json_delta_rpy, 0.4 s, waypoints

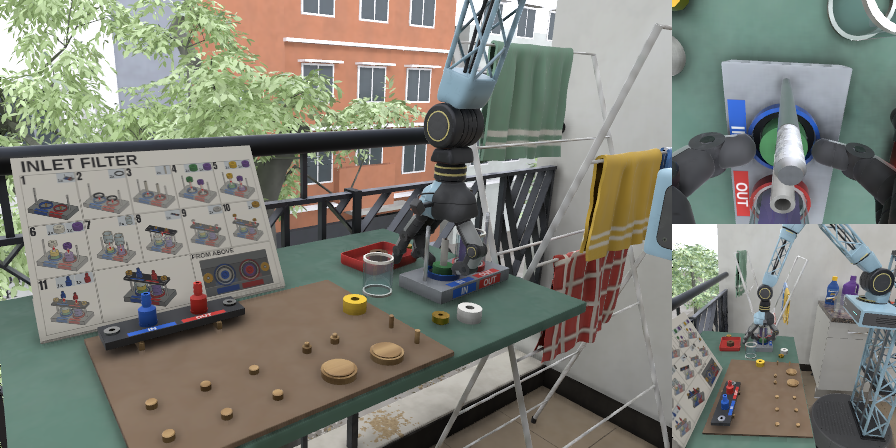R 629 51 44, 0 0 -100, 99 14 0, 47, tips 0 -36 158, 30 103 173, 0 34 160, -30 102 173. Base. Camera -64 698 386, 83 -48 -27, -50 -87 2

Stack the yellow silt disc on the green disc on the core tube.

{"arm": {"position": {"x": 0.1, "y": 0.1, "z": 26.6}, "grip": 0.32, "thumb": {"thumb_x": 0.0, "thumb_y": -1.7, "thumb_z": 0.2}, "index": {"index_x": 0.0, "index_y": 21.0, "index_z": -15.2}, "middle": {"middle_x": 0.0, "middle_y": 0.3, "middle_z": -0.5}, "ring": {"ring_x": 0.0, "ring_y": 21.8, "ring_z": -15.3}}}
